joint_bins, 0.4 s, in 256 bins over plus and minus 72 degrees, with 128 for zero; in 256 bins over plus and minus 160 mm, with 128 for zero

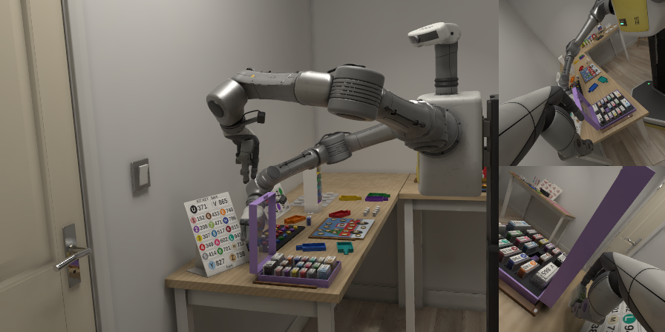R joints 69 24 -74 77 110 -41 -49, 632 122 56, -3 24 -97, -8 97 24, 17, tips 15 27 134, 16 74 135, 7 47 72, -11 44 64. L joints 85 96 -73 106 139 -73 -60, 525 390 348, 1 0 -100, -8 100 0, 24, tips 14 -23 134, 17 -78 135, 7 -47 80, -11 -43 71. Torso joints 744. Base. Camera -30 1755 609, 37 -91 -16, -93 -37 -6

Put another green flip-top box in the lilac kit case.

129 130 127 130 130 128 127 6 128 128 128 128 128 128 128 129 126 128 129 126 128 128 128 128 128 128 128 60 128 128 128 128 128 128 128 128 128 128 128 128 127 128 128 128
